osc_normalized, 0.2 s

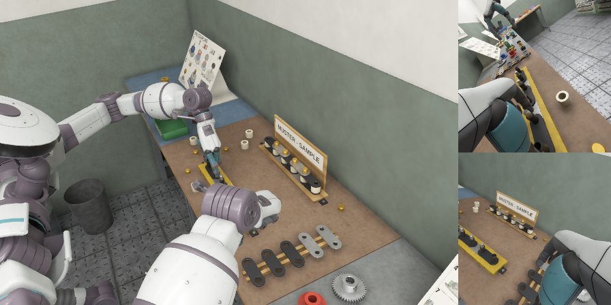R 635 -334 1024, -6 25 -97, 97 26 0, 54, tips 22 7 153, 21 108 155, 9 54 93. L 686 120 896, 1 0 -100, 1 100 0, 59, tips 22 -3 154, 22 -109 155, 9 -56 79. Base. Camera 391 -887 1693, 28 77 -58, 91 -41 -10

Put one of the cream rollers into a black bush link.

[0.000, 0.000, 0.000, 0.000, 0.000, 0.000, 0.10, 0.000, 0.000, 0.000, 0.000, 0.000, 0.000, 0.000, 0.000, 0.000, -0.006, -0.002, 0.119, 0.000, 0.000, 0.028, 0.02, 0.000, -0.012, 0.000, 0.000, -0.007, 0.000, 0.000, 0.007, 0.045, 0.000, 0.000, 0.000]
